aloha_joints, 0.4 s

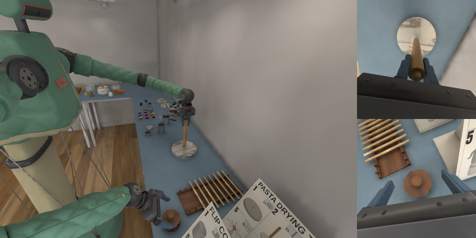R joints 10 80 -50 119 5 -40 -98, 608 -515 95, 71 -5 -71, -7 -100 0, 110. L joints 69 22 -78 88 70 -92 158, 818 -18 234, 0 1 -100, 100 8 0, 27. Torso joints 871. Base. Camera 534 -930 789, 22 85 -48, 97 -23 3
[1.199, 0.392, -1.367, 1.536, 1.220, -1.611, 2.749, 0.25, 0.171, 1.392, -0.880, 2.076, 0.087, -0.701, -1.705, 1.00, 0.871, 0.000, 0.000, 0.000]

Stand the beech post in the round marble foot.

[1.191, 0.389, -1.369, 1.528, 1.212, -1.603, 2.745, 0.00, 0.171, 1.392, -0.880, 2.075, 0.087, -0.700, -1.705, 1.00, 0.871, 0.000, 0.000, 0.000]
